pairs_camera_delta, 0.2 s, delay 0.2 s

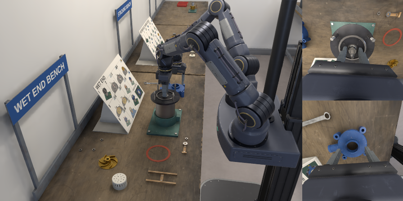R 153 -116 1736, 3 86 52, 96 12 -26, 76. L 72 -41 1413, 3 85 52, -23 51 -83, 36. Base. Camera 888, -3 -85 -52

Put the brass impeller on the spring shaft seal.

R: position x=+0 y=+0 z=+0 | L: position x=+0 y=-16 z=-10 | base forward=+0 left=+0 turn_left=+0.0
